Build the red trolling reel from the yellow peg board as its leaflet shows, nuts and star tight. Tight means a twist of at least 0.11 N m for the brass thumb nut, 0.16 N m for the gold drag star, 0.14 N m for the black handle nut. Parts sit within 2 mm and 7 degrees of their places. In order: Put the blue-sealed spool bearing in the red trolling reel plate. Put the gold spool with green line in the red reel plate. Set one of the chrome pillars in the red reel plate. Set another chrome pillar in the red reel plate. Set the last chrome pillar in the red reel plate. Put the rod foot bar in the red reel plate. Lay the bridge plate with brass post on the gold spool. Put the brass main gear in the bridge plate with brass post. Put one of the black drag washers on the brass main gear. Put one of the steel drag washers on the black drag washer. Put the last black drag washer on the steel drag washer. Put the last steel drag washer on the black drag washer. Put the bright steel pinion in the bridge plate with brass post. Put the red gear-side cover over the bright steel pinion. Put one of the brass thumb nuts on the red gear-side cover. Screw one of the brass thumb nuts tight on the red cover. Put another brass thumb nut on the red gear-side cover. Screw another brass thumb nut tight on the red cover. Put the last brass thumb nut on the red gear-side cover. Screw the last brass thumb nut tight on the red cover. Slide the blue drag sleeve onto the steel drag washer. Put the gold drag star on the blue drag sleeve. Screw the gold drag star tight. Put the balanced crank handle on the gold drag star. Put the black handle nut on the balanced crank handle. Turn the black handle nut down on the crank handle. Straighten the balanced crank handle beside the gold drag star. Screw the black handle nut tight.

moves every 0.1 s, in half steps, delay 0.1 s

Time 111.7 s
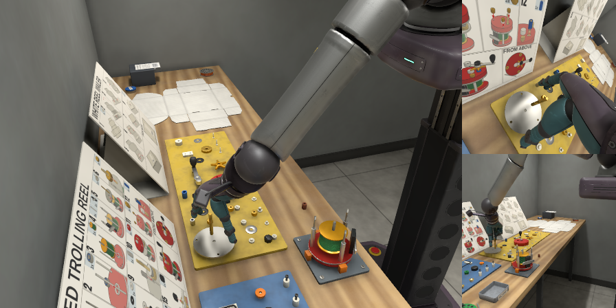C531 R486635399500600500432500573096t515488623i523606624m507606625r490540566l479539560e561514393

R501512502
R499526503
R499540503
R499544503498500501500
R502542503
R502536503
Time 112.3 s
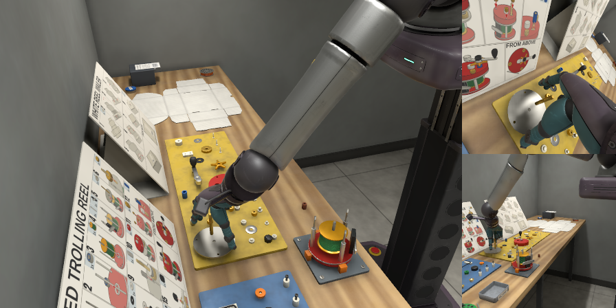C531 R486640399500600500432500573096t515488623i523606624m507606625r490540566l479539560e560519393

R501526502
R501518502
R501510502
hold
hold
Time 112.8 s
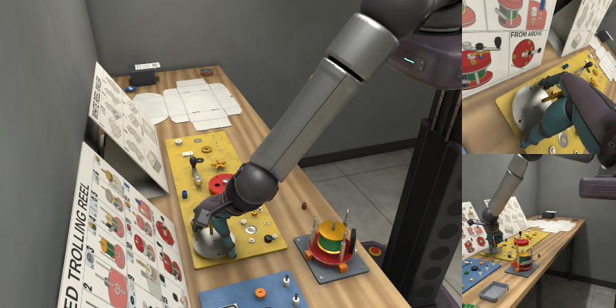C531 R486646399500600500432500573096t515488623i523606624m507606625r490540566l479539560e560524393

hold
Rt500509501i500495501m500495500
hold
Rt500507501i500494501m500495500
Rt500499500i500499500m500495500
Rm500495500
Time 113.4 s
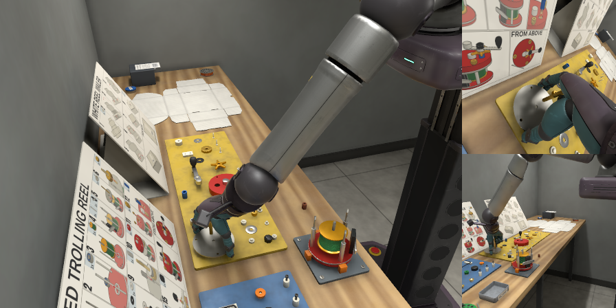C531 R486646399500600500432500573091t515495624i523601625m507602625r490540566l479539560e560524393

Rt500503500i500499500m500499500
Rt500511502i500497501m500499501r500500499l500500499
Rt500516502i500494501m500497500r500500497l500500497
Rt500516502i500493502m500493501
Rt500513501i500492501m500492500r500500497l501500497
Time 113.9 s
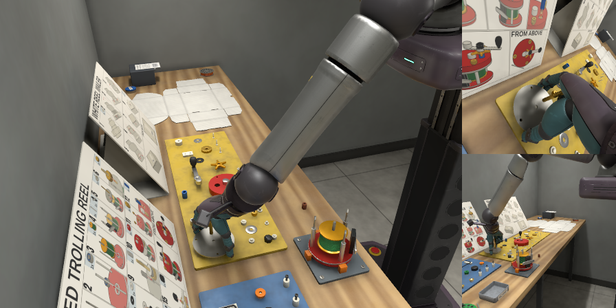C531 R486646399500600500432500573089t515496624i524601625m507601625r490540565l479539559e560524393

Rr500500497l501501497
Rr500500497
Rt501514502r500500497l500500498
Rr500500497l500500498
hold
